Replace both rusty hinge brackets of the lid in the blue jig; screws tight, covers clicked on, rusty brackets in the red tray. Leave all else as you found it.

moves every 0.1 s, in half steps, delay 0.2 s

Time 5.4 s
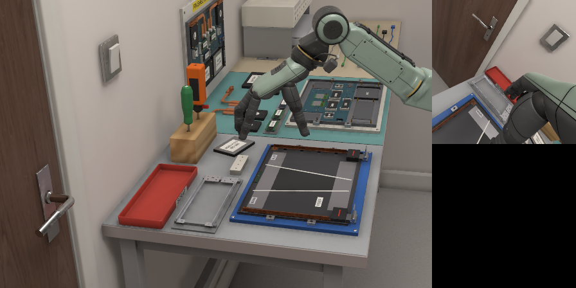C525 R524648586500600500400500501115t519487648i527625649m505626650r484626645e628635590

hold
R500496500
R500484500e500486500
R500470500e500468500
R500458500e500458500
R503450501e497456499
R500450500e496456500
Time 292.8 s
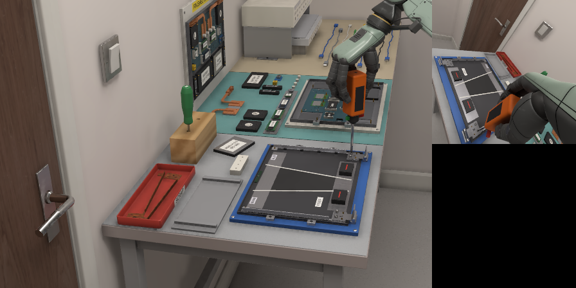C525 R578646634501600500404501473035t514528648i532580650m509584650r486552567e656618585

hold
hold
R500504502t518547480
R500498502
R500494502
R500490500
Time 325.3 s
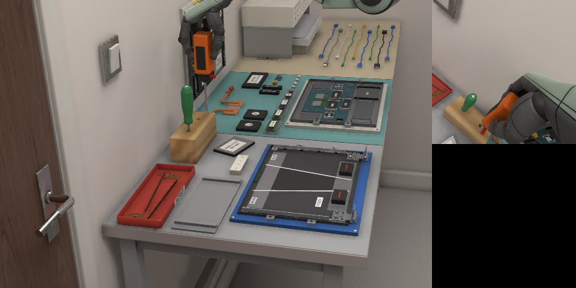C525 R482627671501600499401501516034t529528649i529583650m509579649r487551567e586578627

R488516502
R497512496
Rt499546481
R500498498500500502500
hold
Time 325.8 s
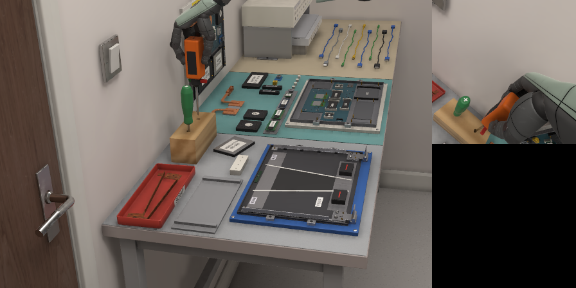C525 R478631672500600500402500517034t529528649i529583650m509579649r487551567e583574628

hold
R500498500500496500500
R500502500498490500500
R500506502498490500500
R500508502500492500500
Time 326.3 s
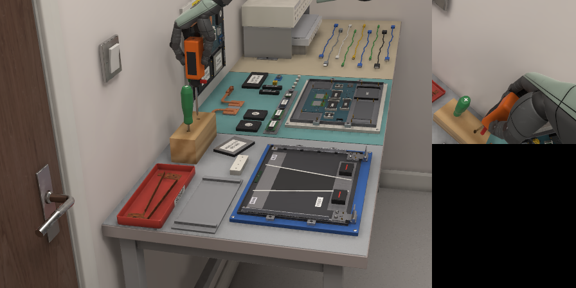C525 R478631672500600499401500514034t528528649i529583650m509579649r487551567e583573629

R500510500500494500500
R500512500
R500518498
R500524498
R502534500t498546481i499476492
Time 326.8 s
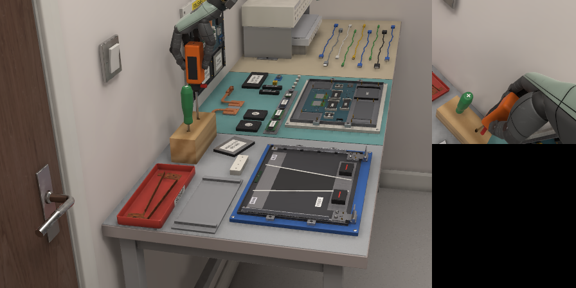C525 R478635673500600499400500509034t528528649i529583650m509579649r487551567e581570631

R500540500
R500540500
R500534500
R500526500
R500516500e482454513
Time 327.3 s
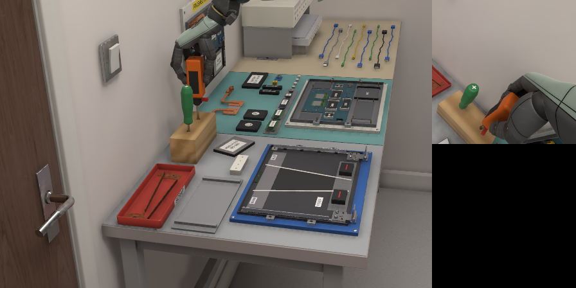C525 R478646673500600499400500509035t526528649i530583650m509580649r487551567e579565632

R500508500e485462510
hold
hold
hold
hold
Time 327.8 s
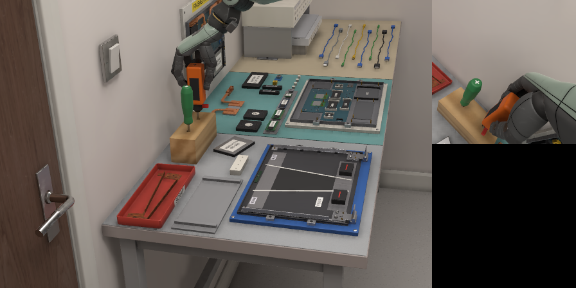C525 R478649673500600499400500510035t526528649i530583650m509581649r487551567e576559634

Rt502546481m498479490
hold
R500496500e492488503
hold
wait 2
R500498500t501532490i499484496m499486494
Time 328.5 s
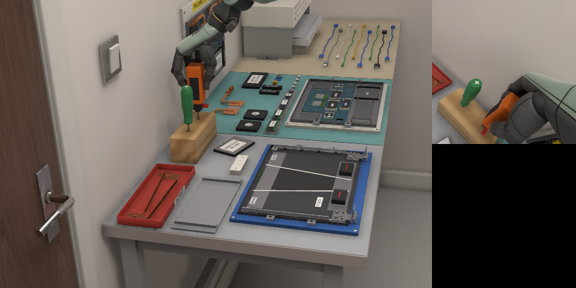C525 R478649673500600499400500510035t526528649i530583650m508580649r487551567e576557634

Rt500508499i500496499m500496499
Rt500499500i500501500m500501500
hold
Ri500501500m500501500
Rt500500499i500501500
R500498498t500498500i500503500m500503500
Rt497494500i500508500m500508500r500498505
Rt495492500i500510500m500511500r500498506
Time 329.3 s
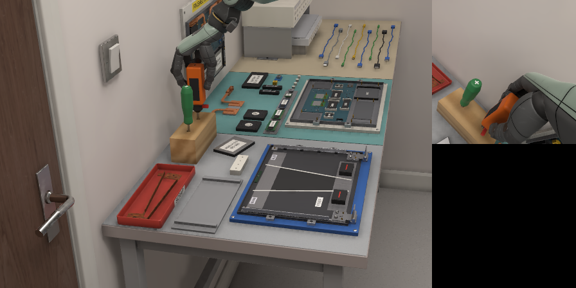C525 R478649673500600499400500510040t526525649i530585650m508583650r487551567e576557634

Rt495492500i500511500m500511500r500499506
Rt496495500r500499507
Ri500502500r500499506
Rr500499505
Ri500498500
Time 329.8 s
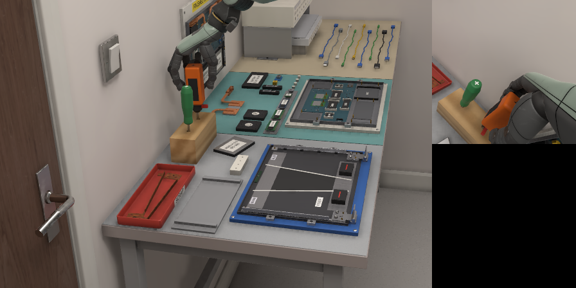C525 R478648673500600499400500510063t520516649i530599650m508596650r487549576e576557634

R500500500
Rr500500501
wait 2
R501492506e508514501
R504482515e514528502
R508470527
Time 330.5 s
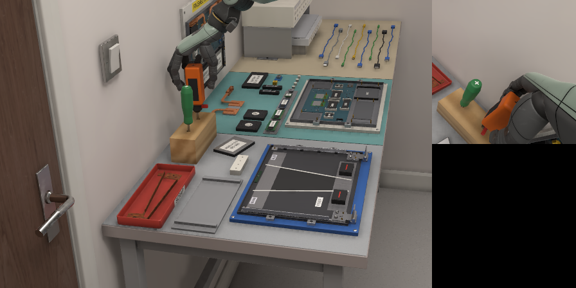C525 R478648673500600499400500510063t520515649i530597650m508597650r487548580e576558634

R512460535
R513450544
R517448546
R523458533
R528476514
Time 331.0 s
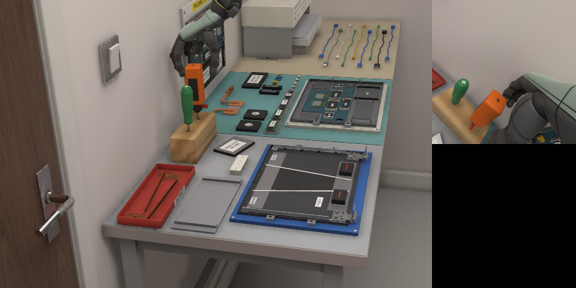C525 R480638682500600499400500510063t520515649i530597650m508597650r487548580e581562638

R533484505
R536486500
R545494489
R552500482
R553504479
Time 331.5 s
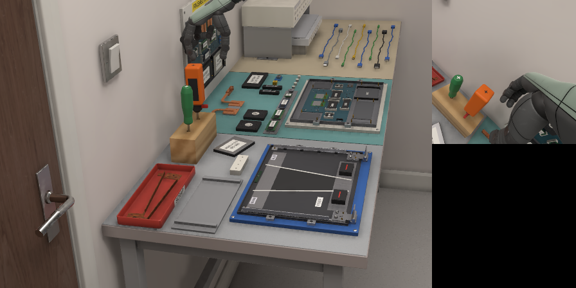C525 R489632685500600499400500510063t520515649i530597650m508597650r487548580e590576635

R553504479
R551504480
R540504486
R525502490
R511502494
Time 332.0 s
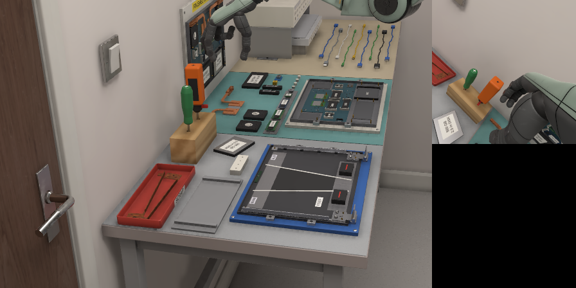C525 R503632680499600499400499510063t520515649i530597650m508597650r487548580e601590629

hold
hold
hold
R500498500
Rt499497501i499504501m500495498
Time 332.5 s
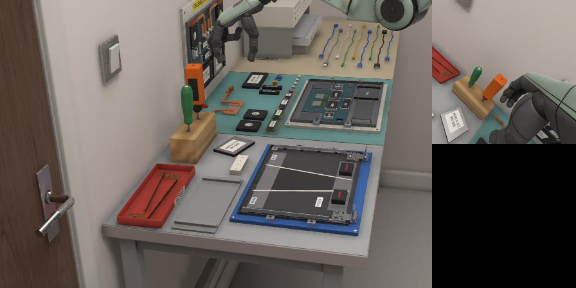C525 R506632679500600499400500510063t520515649i530597650m508597650r487548580e602591629

Rt499489501i496514501m499479487
Rt500479500i494522500m499463466
Rt500477498i493520498m500463450
R500500500t501483498i493514497m502480458
Rt500491498i495507498m501493475
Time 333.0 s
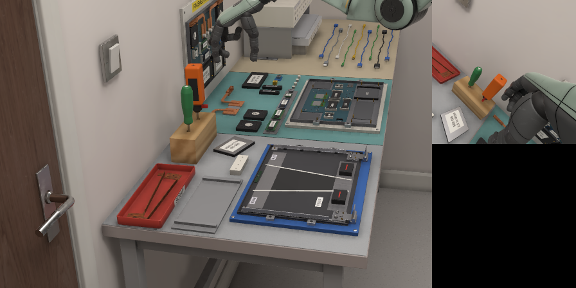C525 R506632679500600499400500510072t519500650i526615651m506566626r487548580e602591629

Rm500499490
Rm500499495
Rt500501501i500498501
R507504493500504500500t500505501i500496501
R514508486500510500500t500509501i500493501
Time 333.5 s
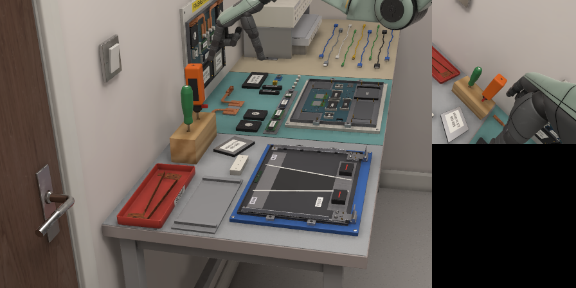C525 R506632679500600499400500510083t519487647i520624649m508553590r487548580e602591629

R524516474500518500500t500511501i500491501
R535522464500526500500t500510500i500490500
R543528455500532500500t500507500i500490500
R545530454500534500500t500504499i500490500
R545530452500536498500t500503498i500490496
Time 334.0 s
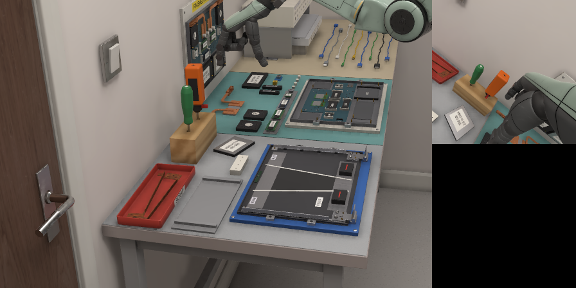C525 R512636673499600499403500526062t519500651i520611650m508553589r487548580e611601618

R545530452500536498500t500506500i500489491
R545532452500534498500t500508499i500492490
R547532452500534500500t500509496i500496492
R547530454502536500500t501511488i501497493
R545530452500536498500t502512490i501497498
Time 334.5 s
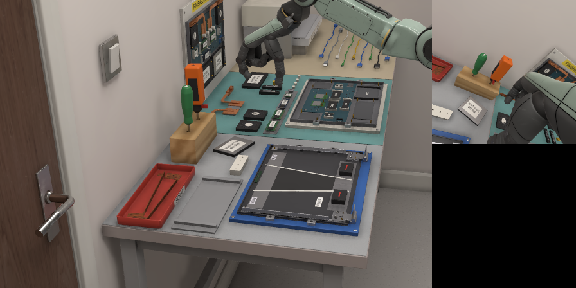C525 R525645660499600499417500556046t520509648i520595641m508553589r487548580e625612603

R545530452500534498500t501517499i502486493m500500498r500500497
R545530452500534498500t499499499i500500498m500500501r499500500
R545532452500536498500t500499495i500502500m500500501r500500501
R545532452500536498500t500507492i500496499m500500499r500500499
R545530452500534498500t500499498i500500499m500500499r501500500
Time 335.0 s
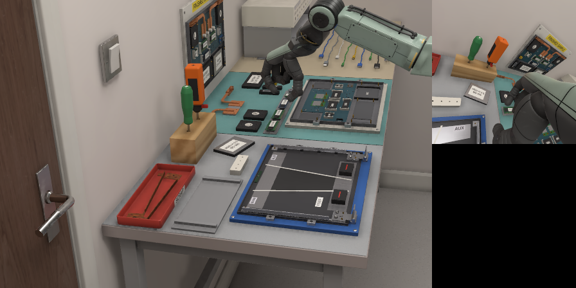C525 R537653647499600499441500581027t521523640i522587634m508553589r486548579e638616592

R545530454500534500500t500505501i501493498m500500497r500500498
R545530454500536500500t500493498i499507501m500500501r500500501
R547530452500536498500
R547530452498536498500
R545532452498534498500m500500501r500500501
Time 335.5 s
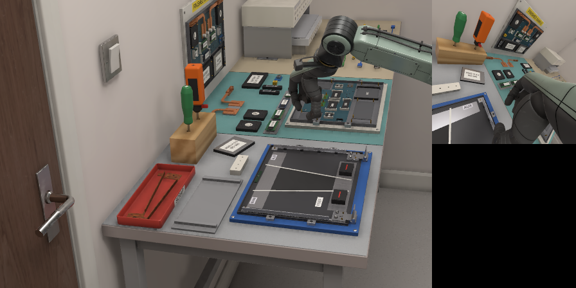C525 R550661634499600500472499596027t521524635i522588634m508553588r487548579e647618587

R545532452498534498500
R545532452500536498500
R545530452500536498500
R543532455498534498500
R536536462498532498500
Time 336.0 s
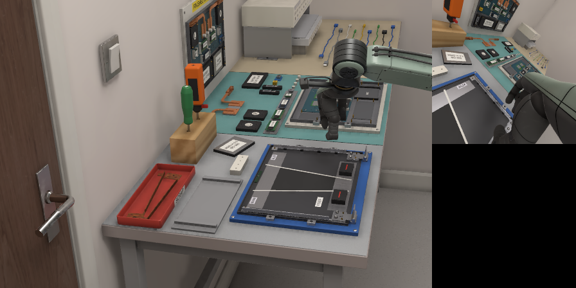C525 R563669621499600501505499600033t521520633i521592634m508553590r487548580e652618585

R528538471498526498500
R517540479498514498500
R510540488498504498500
R505532495
R502524498
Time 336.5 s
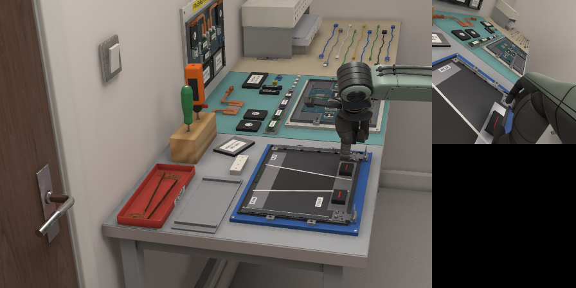C525 R571679613499600501527499596033t521520633i521592634m508553590r487548580e653618585

R500512498
hold
hold
hold
R502508500500502500500
R502516498500504500500
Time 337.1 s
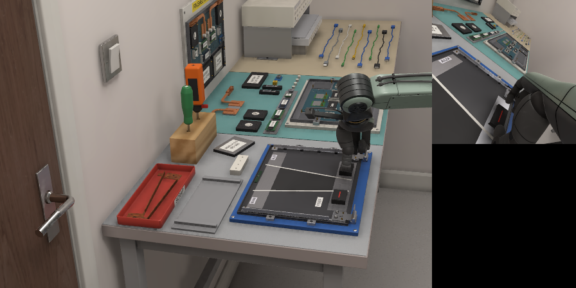C525 R571684612500600500527500596033t521520633i521592634m508553590r487548580e653618585

R502518498
R500516500
hold
R500502500
Rt501502496i501499497
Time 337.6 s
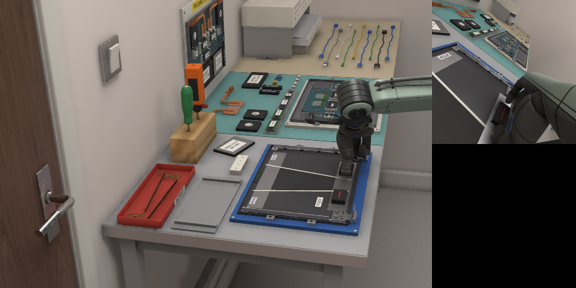C525 R572688612500600500529500596033t521520633i521592634m508553590r487548580e652618585

Rt501505496i501495496
hold
Rt501504499i501496499
Ri500496500
Ri500495500
Rt499501501i500496499
